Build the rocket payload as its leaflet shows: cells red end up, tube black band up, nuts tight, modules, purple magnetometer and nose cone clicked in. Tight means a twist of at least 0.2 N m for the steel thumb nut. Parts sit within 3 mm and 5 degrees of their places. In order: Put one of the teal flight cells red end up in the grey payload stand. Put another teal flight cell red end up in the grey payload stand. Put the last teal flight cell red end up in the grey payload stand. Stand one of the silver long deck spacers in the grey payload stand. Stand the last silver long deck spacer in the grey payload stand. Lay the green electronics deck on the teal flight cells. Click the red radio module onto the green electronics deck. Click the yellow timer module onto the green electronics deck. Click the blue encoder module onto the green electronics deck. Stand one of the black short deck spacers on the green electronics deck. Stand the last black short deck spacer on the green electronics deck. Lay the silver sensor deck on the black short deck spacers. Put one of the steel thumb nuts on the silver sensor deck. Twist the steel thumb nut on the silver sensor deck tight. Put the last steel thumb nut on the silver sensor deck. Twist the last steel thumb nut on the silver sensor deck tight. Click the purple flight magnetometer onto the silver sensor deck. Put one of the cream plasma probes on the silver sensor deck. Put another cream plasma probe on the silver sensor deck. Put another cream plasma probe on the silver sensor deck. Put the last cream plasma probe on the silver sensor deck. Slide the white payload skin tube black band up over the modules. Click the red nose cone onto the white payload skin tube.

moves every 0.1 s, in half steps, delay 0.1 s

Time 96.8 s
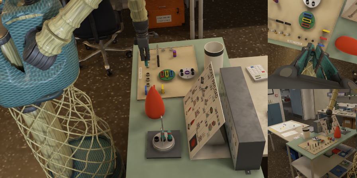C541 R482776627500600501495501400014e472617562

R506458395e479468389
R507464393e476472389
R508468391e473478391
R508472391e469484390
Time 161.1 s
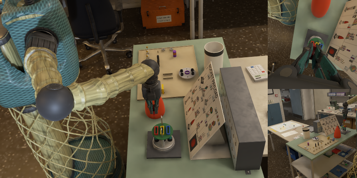C541 R492773518500600501600500495009e419670433

R501572494
R500568500500500500500
R498548501
R497530500
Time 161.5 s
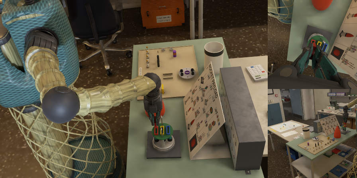C541 R492788516499600500600501495009e426670436

R497516500
R500508500
hold
hold
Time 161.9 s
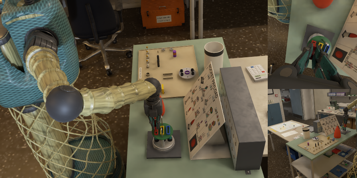C541 R492792516500600500600500495009e427671436

hold
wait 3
R500500503
R498502501
R498506501
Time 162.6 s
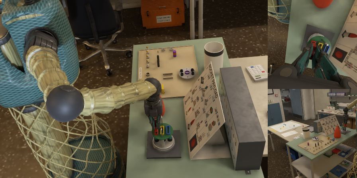C541 R492792516500600500600500495009e427671436

R498508501e503508500
R500508503
R500510503
R498510501
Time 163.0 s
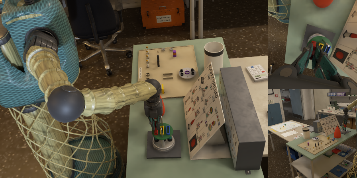C541 R492794516500600500600500495009e428671437

R498510501
R500512500
R500516500
R500518500
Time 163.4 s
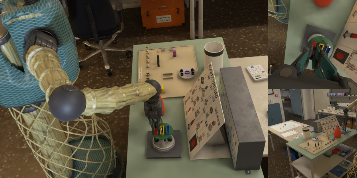C541 R492795516500600500600500495009e429671437

R500520500
R500516500
hold
hold
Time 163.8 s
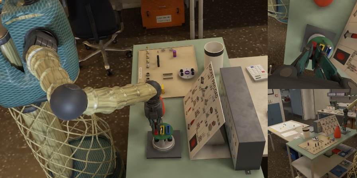C541 R492796516500600500600500495009e430671438

R500508500500500500510
R500502500500500500509
R500500500
hold
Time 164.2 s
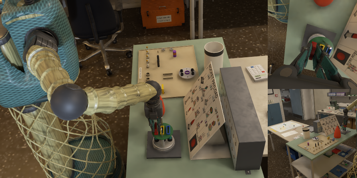C541 R492796516500600500600500495018e430671438

hold
hold
hold
hold
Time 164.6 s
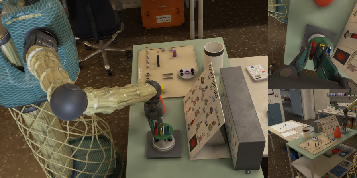C541 R492796516500600500600500495018e430671438

R500484500e485506491
R498464501
R498440501
R499424506
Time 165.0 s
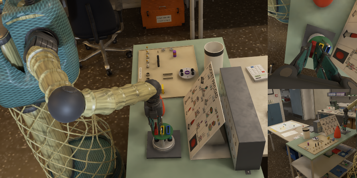C541 R491791516500600500600500495018e425671435

R502426519e481480495
R505438539e513468513
R509450569e552444540
R512460595
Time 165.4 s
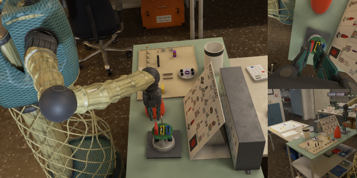C541 R492776522501600500600499495018e427664438

R513470610
R511476614500498500500e590440584
R511484614e588452589
R511492611e585462591
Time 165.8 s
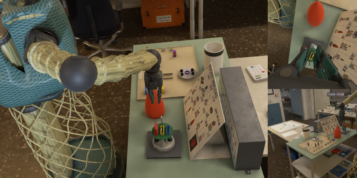C541 R495770545500600499600500496018e447649457

R513498613e584468597
R514504614e581476599
R512510615503498500500e576484603
R512516615e572494604
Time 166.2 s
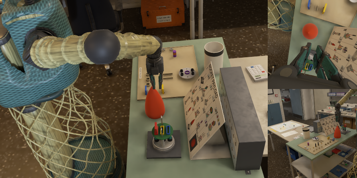C541 R498770569500600499600500497018e466643480

R514522611e569502603
R514530608e566510606
R512542605502500499500e563520606
R512552603502498499500e559530604
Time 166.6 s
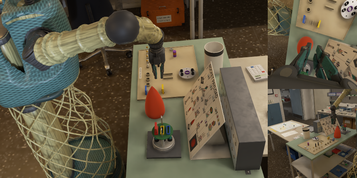C541 R500776593499600499600501497018e480645503

R510562594e554538600
R510572584e549548594
R509586572e545558586
R508594558e540564576
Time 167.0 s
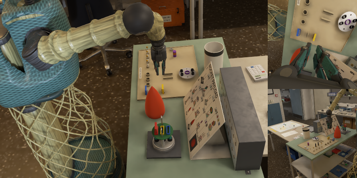C541 R502790613499600499600501498018e491655525

R506592536e530560558
R505580519e522552541
R501556507e514540524
R500536500502498499500
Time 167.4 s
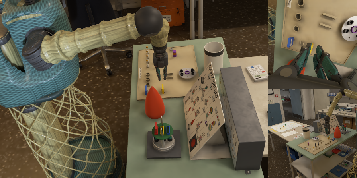C541 R503808620499600499600501498018e497667535

R502518499
R500510500
hold
hold
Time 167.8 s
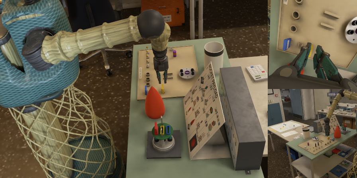C541 R503812620499600500600501499018e497669535

hold
hold
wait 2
R498506488499500498510
R498516478499502498500
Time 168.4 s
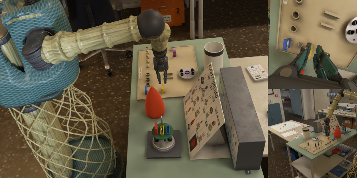C541 R503812620500600500600500499018e497668535

R499530476
R499540480e505528491
R498536488
R498528497
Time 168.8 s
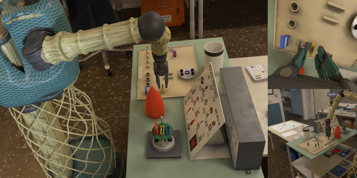C541 R503819615500600500600500498028e498673534

R498516501
R498508501
hold
hold
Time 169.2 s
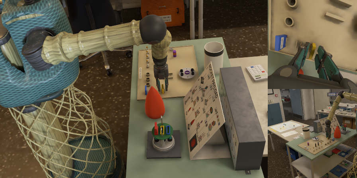C541 R503822615500600500600500498028e498674535

hold
R501500502
hold
hold
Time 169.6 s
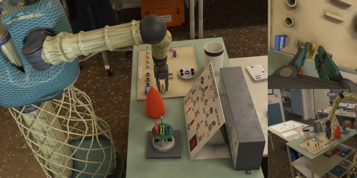C541 R503822615500600500600500498028e499675535

hold
hold
R498500501500500500472
hold
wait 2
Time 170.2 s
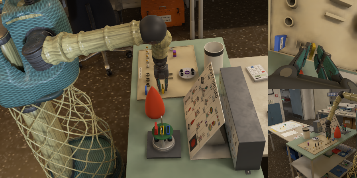C541 R503822615500600500600500498010e499675535

hold
hold
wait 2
R500486500
R500468500
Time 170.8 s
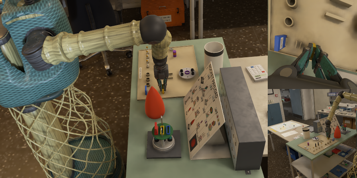C541 R503821615500600500600500498009e498674535

R500440500e489460476
R499416498e482446468
R499400496e476434463
R498396491e472432458
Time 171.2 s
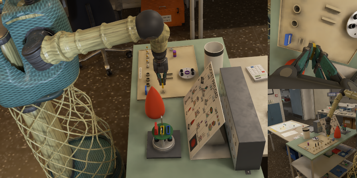C541 R503805614501600500600499498009e495663529

R498396478e467434445
R497400464500502503500e462438436
R497408448e458444424
R499416434e453452415
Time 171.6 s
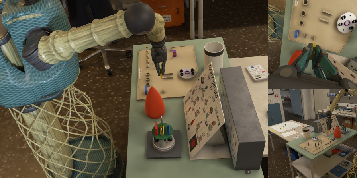C541 R502783607500600500600500498009e486649515

R498428423e448462409
R496438414e443470402
R495448407e441480399
R496458401498502501500e438488399
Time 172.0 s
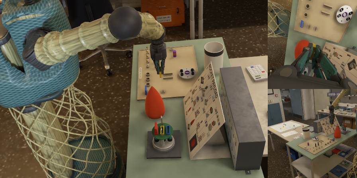C541 R502769589500600501600500498009e474642494

R495468397e435496398
R495476397e433508400
R495484394
R495490394
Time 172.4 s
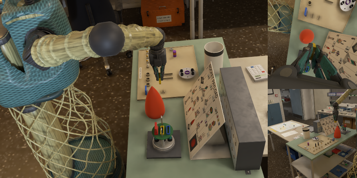C541 R501764567500600501600500497009e459643472

R494496393497502500500e426526410
R495502394e424538407
R496508391
R497514393
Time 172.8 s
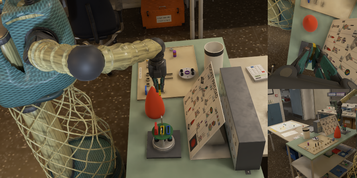C541 R500764541500600501600500496009e442651453

R496522396e425560424
R496528398498502501500e426570429
R495540407e434560443
R496550424e453552460
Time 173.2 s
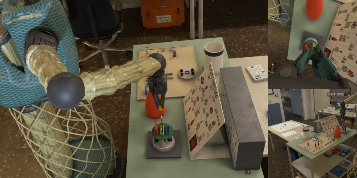C541 R499769522500600501600500495009e426665438

R497562454497500500500
R499568483
R500568497
R498564501e526508510
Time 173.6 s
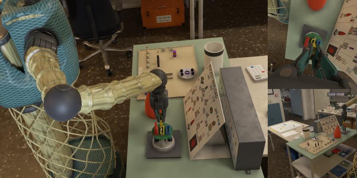C541 R499783516500600500600500495009e428669437

R498548501e521512507
R499530498
R500516500
R498508501
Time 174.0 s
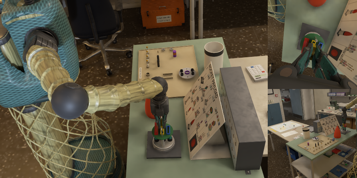C541 R499792515500600500600500495009e431670438

hold
R498498501
hold
hold
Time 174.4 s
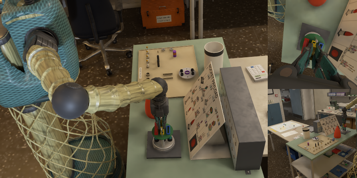C541 R499792515500600500600500495009e431671438

hold
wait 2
R500500503
R501502504
R501504504
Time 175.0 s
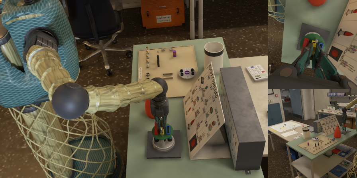C541 R499792516500600500600500495009e432670439

R501508502
R500510500
R498510501
R498508501
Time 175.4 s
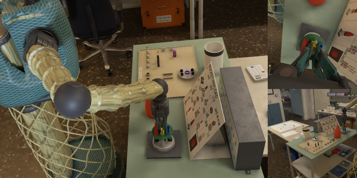C541 R499794516500600500600500495009e433670440

R498510501
R500514500
R500516500
R500518500
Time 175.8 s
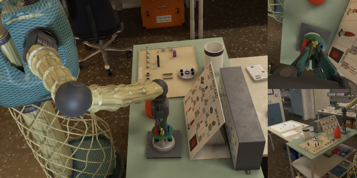C541 R499795516500600500600500495009e434670440

R500520500
R500516500
hold
hold
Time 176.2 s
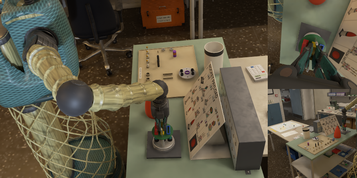C541 R499796516500600500600500495009e435670441

R500508500500500500510
R500502500500500500509
R500500500
hold
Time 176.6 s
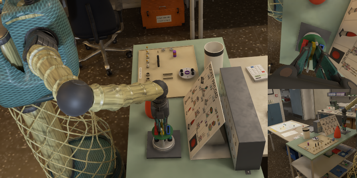C541 R499796516500600500600500495018e435670441

hold
hold
hold
hold
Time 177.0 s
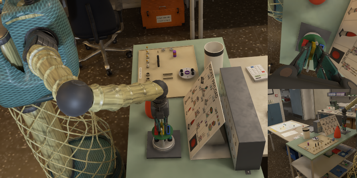C541 R499796516500600500600500495018e435670440

R498486501e488506492
R498468501
R498444501
R498426504
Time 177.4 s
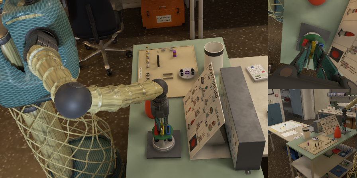C541 R499791516500600500600500495018e431670438

R498426514e474488490
R495438529
R489450557
R485456584
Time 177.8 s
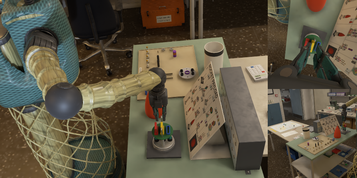C541 R498777520501600500600499495018e429665439

R480466600e559446552
R479474606e566450560
R479480606e569452568
R479486603503498500500e570456575
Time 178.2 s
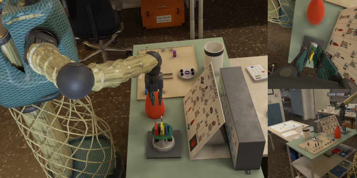C541 R494770541500600499600500495018e443653452

R478494604e572462581
R480498607e573468585
R479504609e574476590
R478508607e571478597
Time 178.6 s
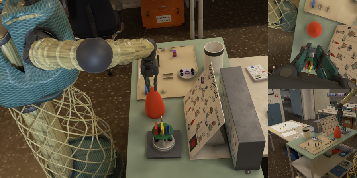C541 R490769564500600499600500496018e459645471

R479514606e571486599
R481520605502498499500e569496603
R482528603e566504606
R481536599e563512608
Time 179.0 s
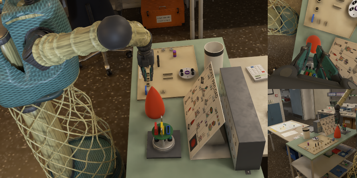C541 R485772587501600499600499497018e475643495

R482546596e560520608
R484554592503498500500e556530609
R485566584e552542601
R486576572e548552592
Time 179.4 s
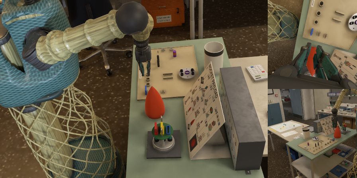C541 R481783607500600500600500498018e487648519

R488588558e544566585
R493594546502498499500e538570574
R497586528e529564553
R498570514e520554532
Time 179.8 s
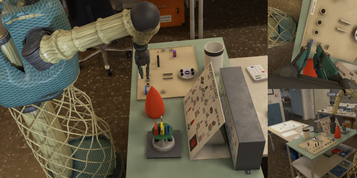C541 R479802619500600500600500499018e495662535

R501548504e512538518
R498530501e507524509
R501516502e504514502
R501508502
